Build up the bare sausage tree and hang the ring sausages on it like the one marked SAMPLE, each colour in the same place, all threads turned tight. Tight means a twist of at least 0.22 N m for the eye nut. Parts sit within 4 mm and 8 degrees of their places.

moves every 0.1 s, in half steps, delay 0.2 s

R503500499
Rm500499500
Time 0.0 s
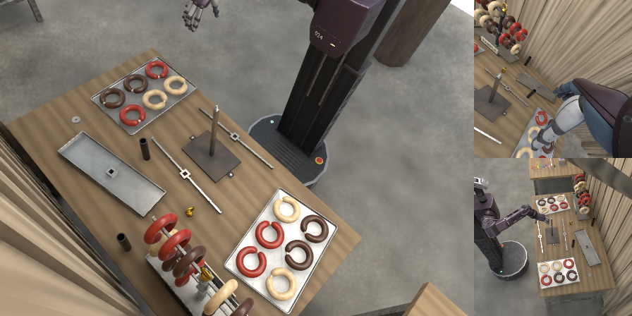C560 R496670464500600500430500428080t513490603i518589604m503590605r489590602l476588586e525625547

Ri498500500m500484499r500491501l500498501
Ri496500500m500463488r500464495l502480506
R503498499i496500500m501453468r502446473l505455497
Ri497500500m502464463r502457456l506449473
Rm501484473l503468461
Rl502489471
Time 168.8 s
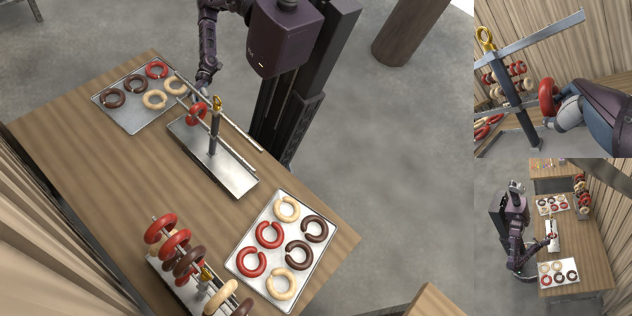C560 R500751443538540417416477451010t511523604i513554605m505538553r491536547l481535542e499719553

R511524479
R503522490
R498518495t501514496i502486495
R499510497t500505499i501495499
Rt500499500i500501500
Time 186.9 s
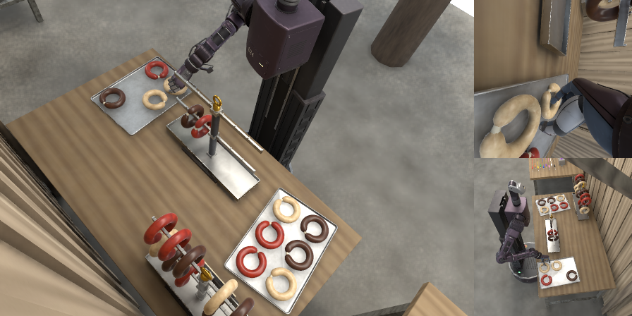C560 R465778492440576527472512405024t512514604i513564605m506536562r492534555l482533550e535726555

R499524497
hold
hold
R501500498
Rt500505500i500496500
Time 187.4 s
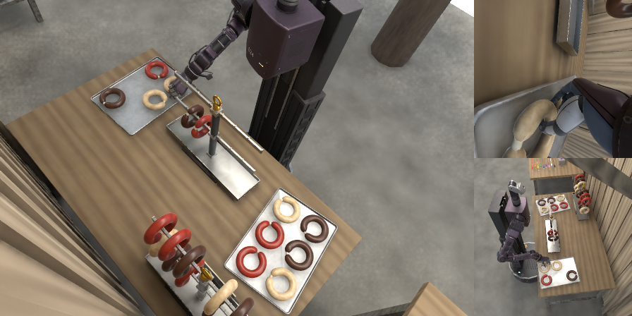C560 R465787492440575527472512405024t512514604i513564605m506536562r492534555l482533550e536729551

hold
Rt500505500i500496500
Rt500504500i500496500
Rt500504500i500496500
Rt500504500i500496500
Rt500504500i500496500
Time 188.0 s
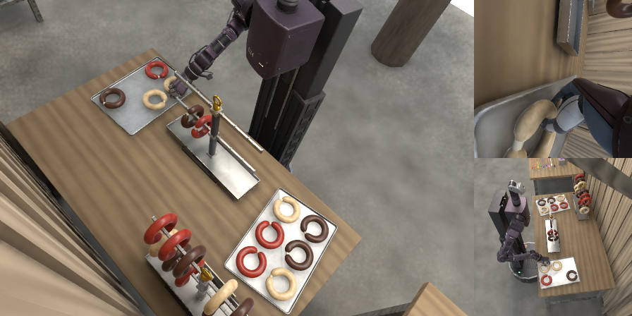C560 R465787492440576527472512405017t512518604i513560605m506536562r492534555l482533550e536729551

Rt500504499i500496499
Rt501510497i501490497m500500498r500500498l500501499
Rt501516495i502485495m500500497l501500498
Rt502516495i503484495r500500497
Rt502517495i503484495m500500497l501500498
Rt501517495i502483495m500500497r500500498l500500498
Ri502483495r500500498l500500498
Rm500500497r500500498l500500498
Rt501518494i503483494r500500498
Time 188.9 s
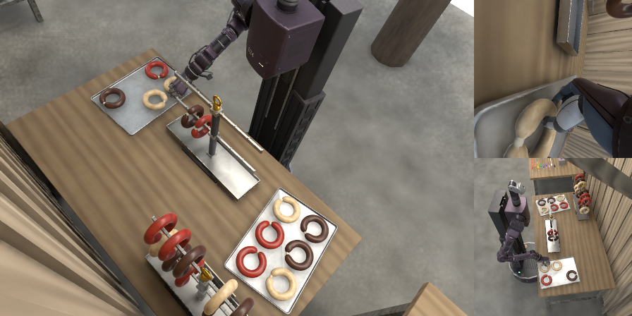C560 R465787492440576527472512405010t513523604i513556605m506536558r492534552l483533547e536729551

R499496497m500500497r500500498l500501498
R499490497r500501498
R499470497
R501452498499502497500i503483494m500501499r500501499l500501499
R497440496492506489500
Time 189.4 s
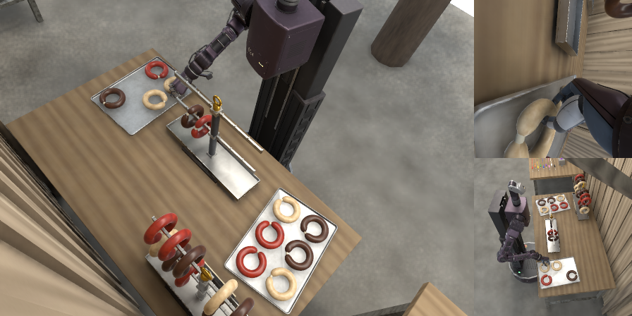C560 R465785492440576527472512405010t513523604i513555605m506537554r492534549l482534544e536729552

R494440495483508480500
R488444489474512468500r499501499l500501499
R482450482467514458500
R478454473464516452500
R473456466465514450500
